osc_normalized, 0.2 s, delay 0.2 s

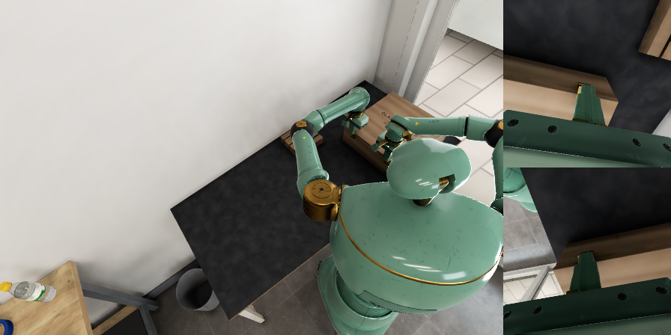R 445 21 134, 1 0 -100, 62 78 0, 0. L 571 176 134, -1 1 -100, 62 78 0, 0. Base. Camera -309 197 1203, 47 30 -83, 28 -94 -19

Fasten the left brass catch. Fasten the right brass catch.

[-0.009, 0.013, 0.058, 0.004, -0.007, 0.003, 0.67, -0.013, 0.011, 0.058, -0.006, 0.002, 0.000, 0.67, 0.000, 0.000, 0.000]
